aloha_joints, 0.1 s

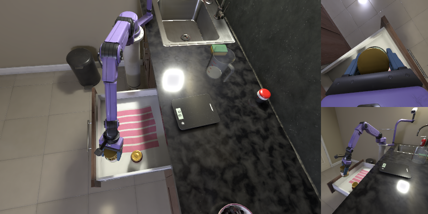R joints 56 2 65 77 -20 15 -150, 359 -583 830, 15 -39 -91, -93 -36 0, 67. Camera 574 -612 1663, -19 42 -89, 81 57 9
[0.970, 0.028, 1.128, 1.345, -0.345, 0.255, -2.624, 0.71]

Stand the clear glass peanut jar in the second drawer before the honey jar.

[0.956, 0.049, 1.288, 1.228, -0.397, 0.211, -2.575, 0.61]
